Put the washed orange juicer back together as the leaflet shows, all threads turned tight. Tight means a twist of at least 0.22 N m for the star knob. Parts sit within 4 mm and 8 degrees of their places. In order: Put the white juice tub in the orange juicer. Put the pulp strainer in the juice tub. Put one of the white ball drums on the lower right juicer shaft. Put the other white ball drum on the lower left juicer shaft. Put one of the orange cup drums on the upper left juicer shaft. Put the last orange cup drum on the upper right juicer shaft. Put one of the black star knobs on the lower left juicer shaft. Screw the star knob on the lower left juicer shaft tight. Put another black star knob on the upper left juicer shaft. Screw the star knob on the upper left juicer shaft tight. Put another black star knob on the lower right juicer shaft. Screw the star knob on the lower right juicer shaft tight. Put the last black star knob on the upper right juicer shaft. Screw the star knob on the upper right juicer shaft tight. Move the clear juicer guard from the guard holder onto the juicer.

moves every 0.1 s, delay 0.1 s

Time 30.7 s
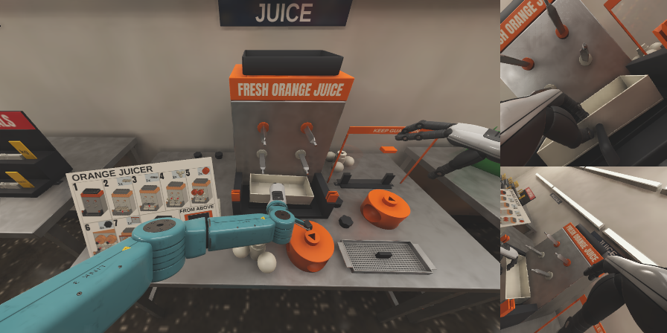C540 R605560334478581554446443562096t515488623i521606624m504606625e635563229 L529628358506585552502552414000t515462624i524447625m506447625e458583290 E501539

R502504498495497508500
R501503499497498504500
hold
hold
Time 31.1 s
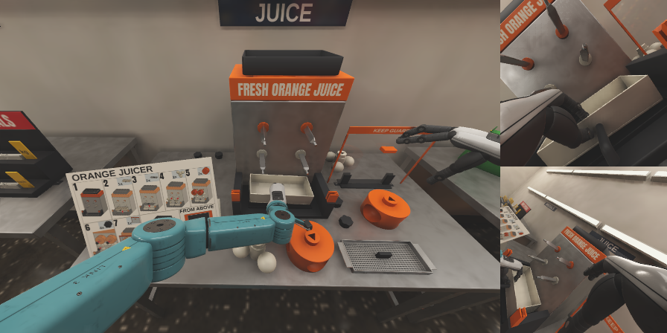C540 R606562333465582546450442565096t515488623i521606624m504606625e635564231 L529628358506585552502552414000t515462624i524447625m506447625e458583290 E501539

hold
L500500499502501496500
L499501499504502492500
L499501499505502491500
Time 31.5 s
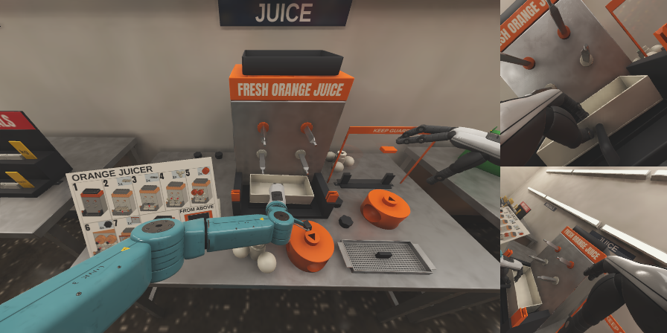C540 R606562333465582546450443565096t515488623i521606624m504606625e635563231 L529628358510584553503553415000t515462624i524447625m506447625e458583289 E501539

L500502499504502492500
L500506499503501495500
L499510499
L496508496
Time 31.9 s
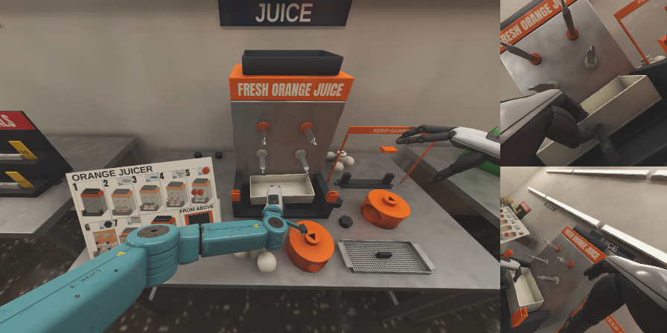C540 R606562333465582546450443565096t515488623i521606624m504606625e635563231 L529630358518580557506557418000t515462624i524447625m506447625e454586288 E501539

L495504494
L497502496499500502500
L500503500498500504500
L502502503496500504500t502485494i498506497m499506497
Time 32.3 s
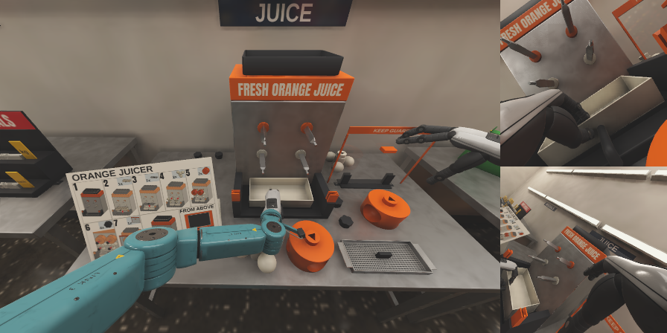C540 R606562333466582546450443565096t515488623i521606624m504606625e635563231 L528632357517581556505556417000t516462624i524447625m506447625e453587287 E501539

L502502503493500503500
L502502503493500501500
L502502503494500500500
L502502502496500500500
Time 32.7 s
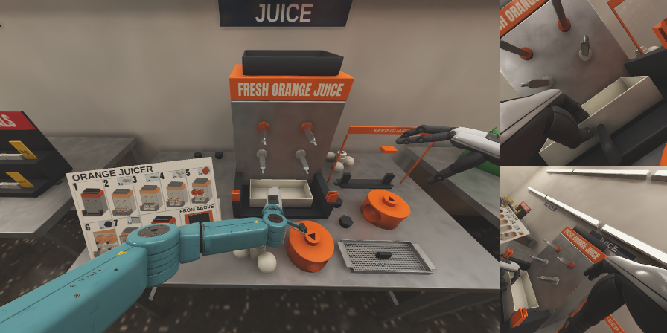C540 R606562333466582546450443565096t515488623i521606624m504606625e635564231 L528632358514586549503549413000t516460623i523446625m506446625e455586288 E501539

L501502502t501488496i499508497m500508496
L500502501499500500500
hold
hold
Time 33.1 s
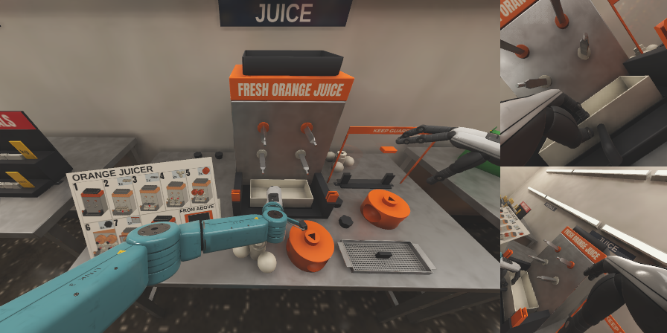C540 R606562333466582546450443565096t515488623i521606624m504606625e635564231 L529632358514588546503546411000t516460623i524446625m507447625e455585289 E501539

hold
hold
Ri501500500m501500500
Ri502500500m502500500
hold
hold
Ri501500500
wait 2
Lt501491497i498506498m499506497
Lt500497499i499502499m500502499
Lt500501500i500499500m500499500
Lt500501500m500499500
Lt500502500i500498500m500498500
Lt500502500i500498500m500498500
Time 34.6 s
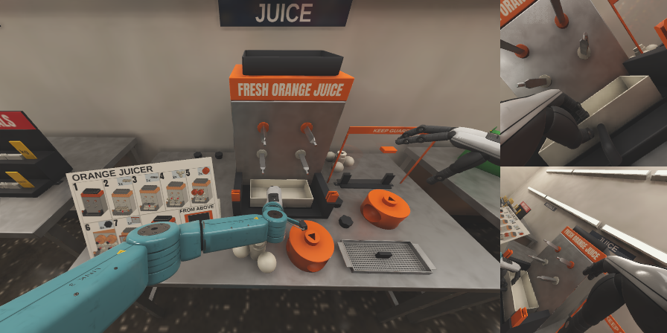C540 R606562333466582546450443565096t515488623i524605624m506606625e635563231 L529633358514588546503546411002t515462623i524445625m507445625e455585289 E501539

L500501501t500506500i500494500m500493500
Lt500512500i500491500m500490500
Lt500511501
Lt500505501
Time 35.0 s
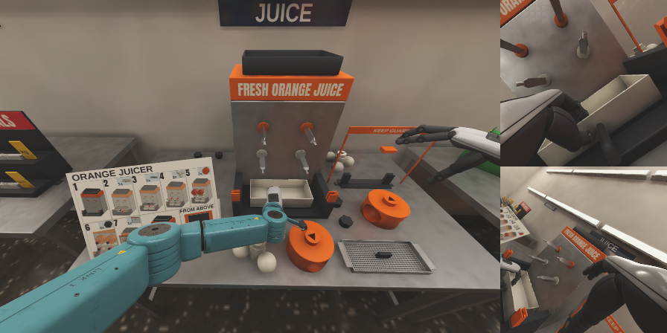C540 R606562333466582546450443565096t515488623i524605624m506606625e635563231 L529633358514588546503546411013t515467624i524439625m507439625e456585289 E501539

Li500498501
hold
R500502499499501500500t500502501i500494501m500497500 L500498500i500499500
R501512497497503500500t500508501i500489501m500492500 L500487500e497493506
R502523494495505499500t500512501i500486501m500488500 L500476499e494489509
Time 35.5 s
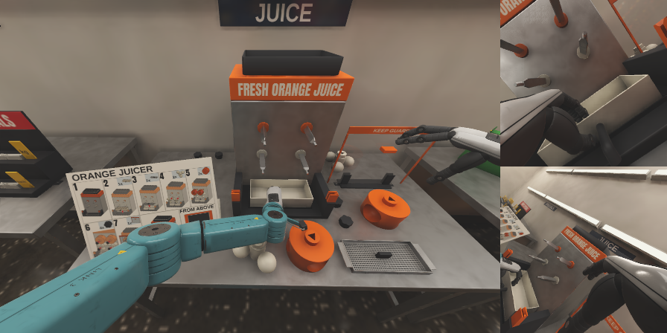C540 R606562332466582546451443566096t515488623i524604625m506606625e635564231 L529633358514588546503546411023t515473625i524434626m507434625e456585289 E501539

R503534490493507498500t500513501i500488500m500488500 L500473491
R503542488492510497500i500489500m500488500 L499474481
R503545487491511497500t500505499i500489500m500488500 L499482467
R504545486491512497500t500503498i500489500m501488500 L499489455e491506497
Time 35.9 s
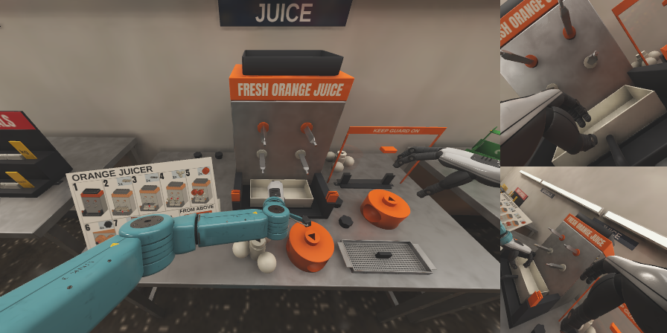C540 R607576329472587541457451576072t515503626i524588626m506592625e633569225 L529622354514588546503546411023t515473625i524434625m507434625e452582292 E501539

R504546486491512497500t500507499i500489500m501488500 L499493449e492508495
R504546485491512497500t500510500i500490500m500488500 L495491451499502501500e490508496
R504546485491512497500t500511500i500495500m500493500 L483485464499508501500e472500501
R503546485491513497500t500511500i500496500m500495500 L470477479499513501500e452489506
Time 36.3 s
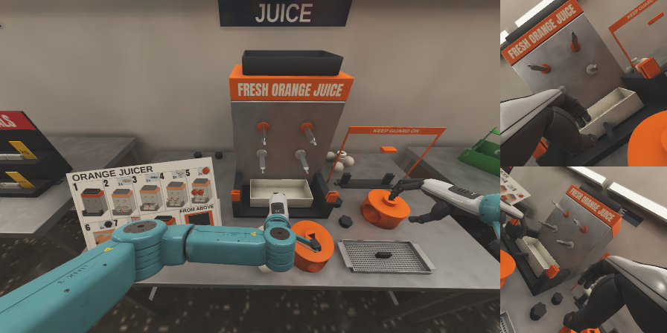C540 R609596322483593533470463588051t515509624i524574626m507577625e630574216 L527617334515588545502546411023t515473625i524434625m507434625e447585290 E501539

R502546485492513497500t500511500m500497500 L461472491499516502500e441480506
R503546485492513496500t500506499i500495499m500495499 L457471498499516502500e436474503
R504545485492513496500t499500500i500499500m500498500 L456470502500515501500e436470497
R504542486492513496500t500501500i500499500m500499500 L456470504501513501500e438468491
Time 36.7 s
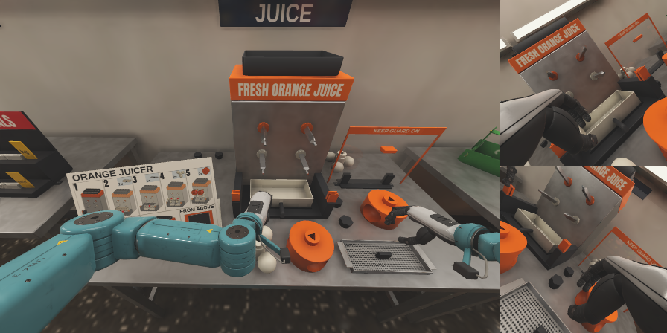C540 R611616315492597523486476596034t515522624i524570625m506571625e626579210 L513606328522589541482545412023t515473625i524434625m507434625e424578292 E501539

R503533488494511497500t501512498i500496499m500495499 L456469505502512501500e441466484
R502523491495508498500t500502500i500501500m500501500 L456470505502512501500e443465477
R501513495497504498500 L456470505502511501500e447465471
R500506498t499496501 L456471504503510501500e452466466
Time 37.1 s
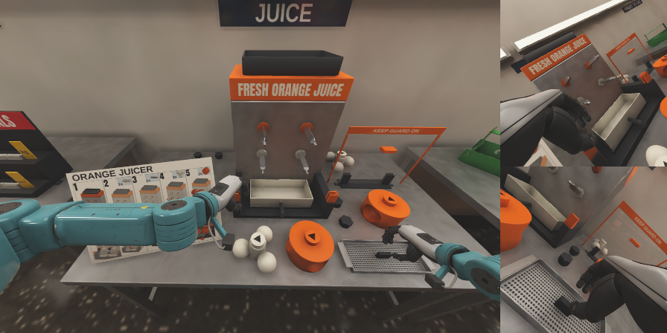C540 R612631310499599515502485599024t516528623i524567625m506567625e620587207 L494593330528588538465547419023t515473625i524434625m507434625e398564286 E501539

L457471504504510500500
L457471504505509500500
L457471502506507500500
L459473500507506500500
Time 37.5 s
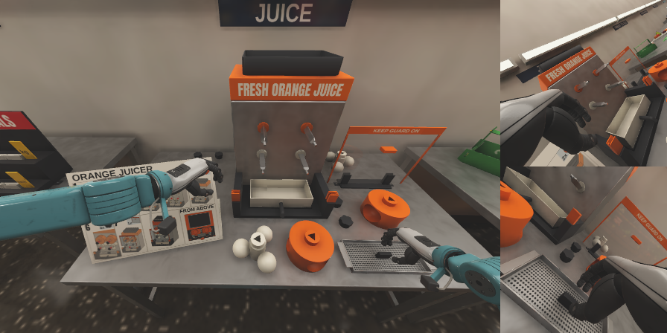C540 R612632309500599514502486599031t515524624i524570625m507571625e619587206 L475581332533586539454551427023t515473625i524434625m507434625e379550269 E501539

L467478499506505500500
L476484499505503500500
L487491499
L495497500
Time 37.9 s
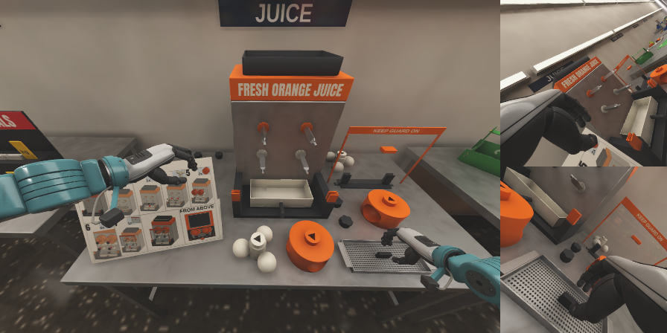C540 R612632309500599514502486599031t515524624i524570625m507571625e619587207 L461571332536582544449557436023t515473625i524434625m507434625e371544254 E501539

hold
hold
L500501500
hold
R500502501
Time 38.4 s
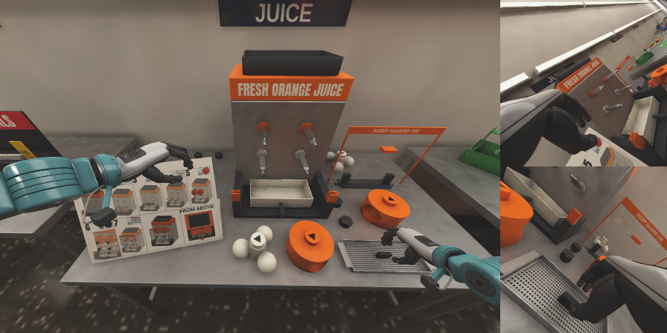C540 R612632309500599514502486599031t515524624i524570625m507571625e619587207 L460570332536582545449557436023t515473625i524434625m507434625e371543253 E501539

R501510502
R501519503
R501522503 L500500500
R501521503t500504500i500497500m500498500
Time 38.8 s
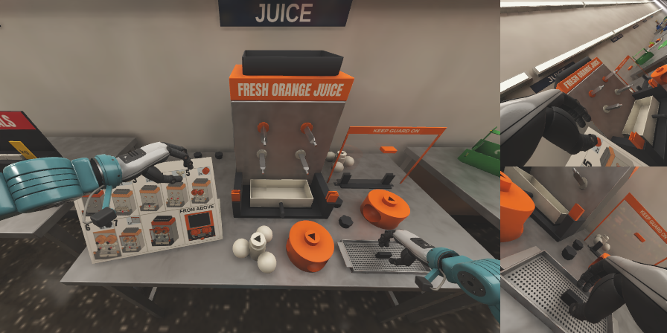C540 R613638310500599514502486599031t515524624i524570625m507571625e618589207 L459570332536582545449557436023t515473625i524434625m507434625e370543253 E501539

R501513502t500506500i500495500m500492500
R500505501i500495500m500495500
R500501500t500505500i500495500m500495500
Rt500504500i500495500m500496500
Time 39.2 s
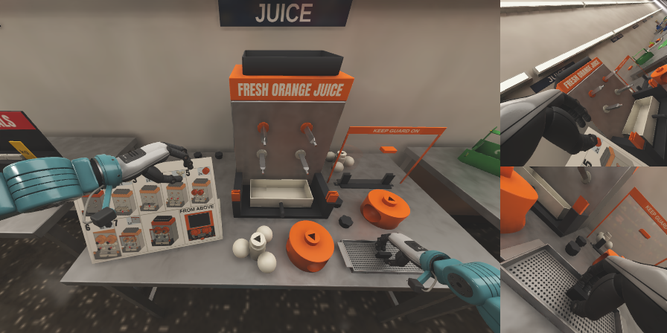C540 R613642311500599514502486599021t515529624i524565625m507565625e617591209 L459570332536582545449557436023t515473625i524434625m507434625e370543253 E501539

Rt500502500i500499500m500498500
Rt501506498i500497499m500496499
Rt500504500i500496500m500496500
Rt500501500m500495500
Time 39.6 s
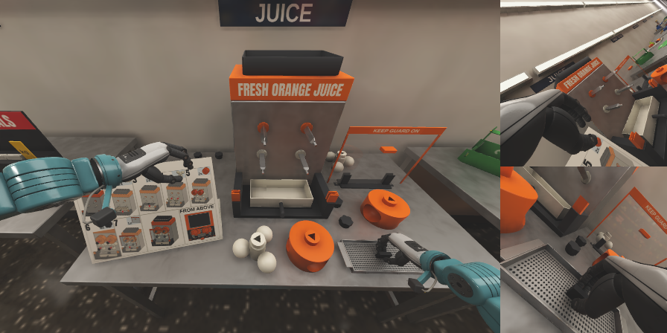C540 R613642311500599514502486599013t515533624i524561625m507561625e617591208 L459570332536582545449557436023t515473625i524434625m507434625e370543253 E501539

Rt500497501i500496501
Rt500502499i500500499m500500499
Rt501508498i499499499m500499499
Rt501512497i499497498m499497498
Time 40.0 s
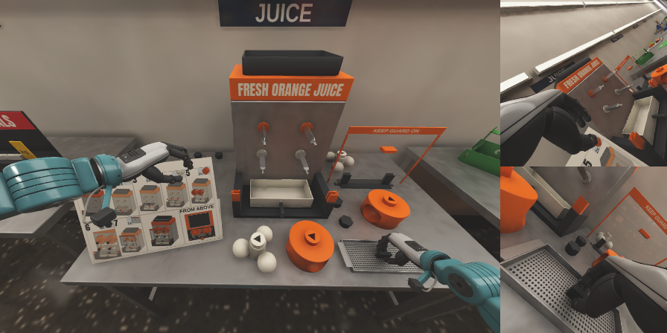C540 R613642311500599514502486599010t515533624i524558625m507559625e617591208 L459570332536582545449557436023t515473625i524434625m507434625e370543253 E501539

R500498500t501510497i499496498m499496498
R499487500t500509497i499494498m499494498
R498473502m500494498
R492463507499499500500
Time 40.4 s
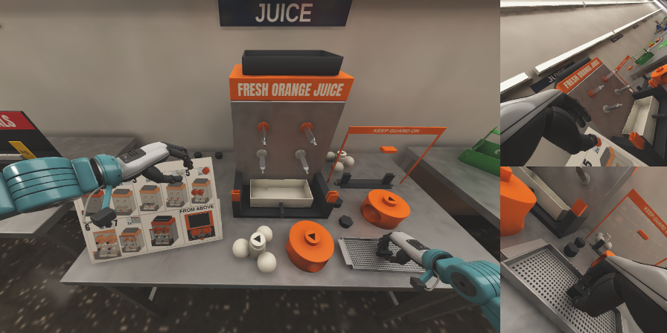C540 R613639311500599514502486599008t516535624i523558625m506558625e617590208 L459570332536582545449557436023t515473625i524434625m507434625e370543252 E501539

R485458514498498500500
R478456518498497500500
R473458520498496500500
R467461521499495500500
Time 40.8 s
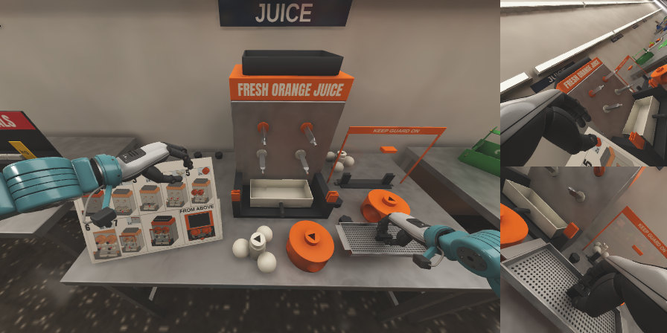C540 R605621317500599511499489599008t515535624i523558625m506558625e622586215 L459570332536582545449557436023t515473625i524434625m507434625e370543252 E501539

R462465522500494500500
R458470521501493501500
R456474520501493501500
R453479519501492500500
